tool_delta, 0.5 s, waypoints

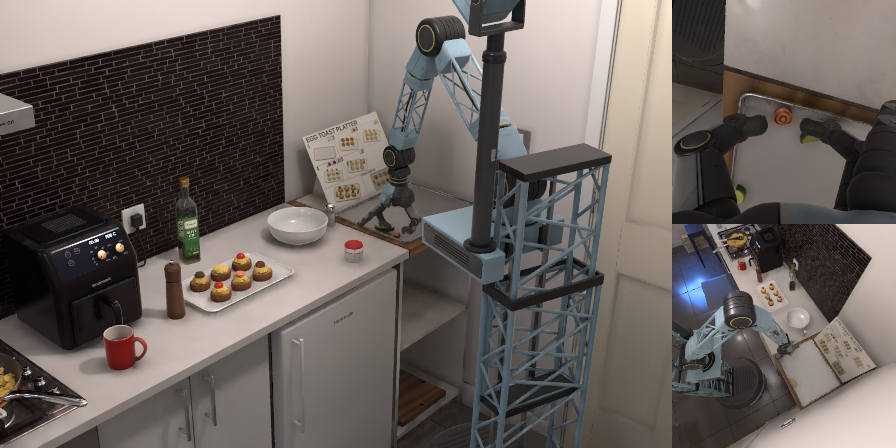R 211 1324 2818, 0 100 1, -87 -1 49, 39, tips 0 -32 158, 30 123 158, 0 30 160, -30 124 157. Camera 1354, 0 42 91, 100 0 0

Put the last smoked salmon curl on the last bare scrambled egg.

R498499508500500499496t500501500i500502499m500498501r500502499
